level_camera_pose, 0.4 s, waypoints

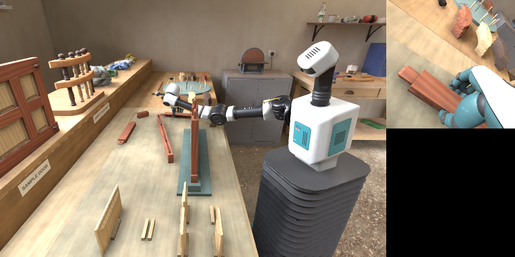R -117 567 1357, 0 100 0, 13 0 99, 32, tips 17 25 124, 21 72 125, 4 72 124, -12 72 122, -28 72 109. Base. Camera 598, 0 44 90, 100 -1 0
R471642589500600500513500599032t500500500i500500500m500500500r500500500l500500500 B500500500

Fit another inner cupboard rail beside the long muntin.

R471634589500600500511500599017t501522493i500485496m500494498r501496499l500499500
